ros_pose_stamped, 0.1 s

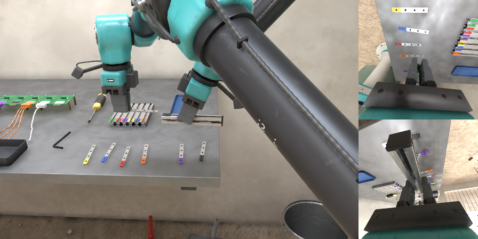R 646 26 120, 30 28 -91, -68 73 0, 20. L 779 136 131, 0 0 -100, 68 -74 0, 9. Camera 38 476 463, 74 -52 -42, -59 -81 -4
right_pose: {position: {x: 0.6457, y: 0.0262, z: 0.1202}, orientation: {x: -0.356, y: 0.910, z: 0.079, w: 0.197}}
right_gripper: {position: 0.0198}
left_pose: {position: {x: 0.7790, y: 0.1362, z: 0.1314}, orientation: {x: 0.932, y: 0.363, z: -0.001, w: 0.002}}
left_gripper: {position: 0.0090}

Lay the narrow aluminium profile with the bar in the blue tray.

right_pose: {position: {x: 0.6457, y: 0.0260, z: 0.1204}, orientation: {x: -0.355, y: 0.910, z: 0.079, w: 0.197}}
right_gripper: {position: 0.0000}
left_pose: {position: {x: 0.7733, y: 0.1402, z: 0.1234}, orientation: {x: 0.932, y: 0.363, z: -0.001, w: 0.002}}
left_gripper: {position: 0.0000}
